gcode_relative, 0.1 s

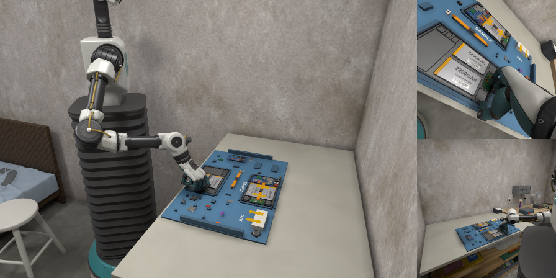R 332 -454 10, -13 7 -99, 85 -50 -15, 27, tips 16 17 107, 17 74 102, 6 43 74, -10 40 66, -21 39 59. Base. Camera 225 -1459 682, 15 90 -40, 99 -16 0

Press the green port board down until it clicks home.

G91 G1 X0.0 Y0.0 Z0.0 A0.0 B0.0 C0.0 S30.5
M100 (index) -0.5 0.9 0.7
